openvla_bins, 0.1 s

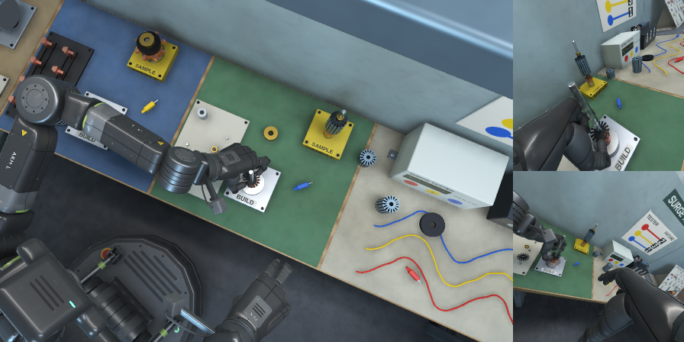R 1 217 751, 0 16 99, 71 -70 11, 96, tips 15 -12 123, 23 106 124, 6 106 125, -10 40 68, -21 38 63. L -10 20 959, 25 39 89, -79 61 -5, 19, tips 17 -22 107, 17 -68 108, 6 -44 66, -10 -42 59, -21 -41 53. Camera 1800, 0 -16 -99

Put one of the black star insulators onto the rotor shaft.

128 128 128 128 128 128 255 128 128 128 128 128 128 128 128 128 128 128 128 128 128 128 128 128 128 128 128 128 55 128 129 128 128 127 128 128 128 128 128 128 128 128 128 128
